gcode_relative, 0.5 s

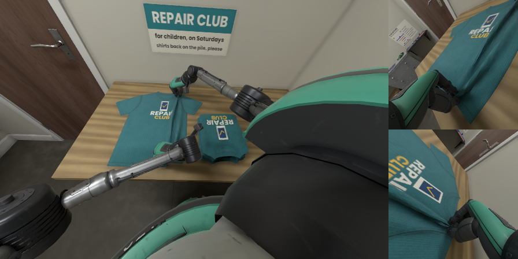R 654 -388 17, 18 -16 -97, 79 61 5, 1, tips 14 33 125, 22 48 125, 2 50 126, -12 47 122, -28 49 110. L 331 -127 16, 1 1 -100, -90 -43 -2, 1, tips 15 -34 125, 21 -50 126, 5 -50 126, -13 -48 122, -27 -49 110. Base. Head -38 49. Camera 94 -47 532, 45 -40 -80, -62 -79 5

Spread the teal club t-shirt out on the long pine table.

T1 G91 G1 X1.3 Y3.2 Z31.7 A0.0 B0.0 C0.0 S0.3
T2 G91 G1 X2.2 Y2.1 Z30.4 A0.0 B0.0 C0.0 S0.0
